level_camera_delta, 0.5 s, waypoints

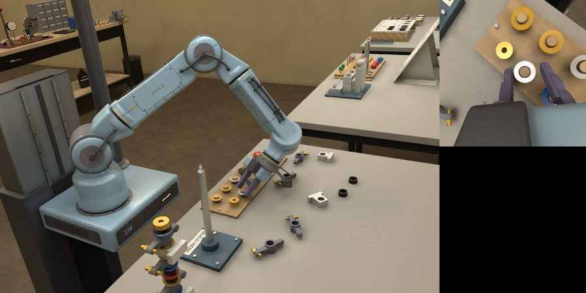R 25 634 1010, -63 74 -23, -35 0 94, 42. Base. Camera 666, -4 43 90, 100 9 0

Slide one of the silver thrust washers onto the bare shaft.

R500500501500500500483
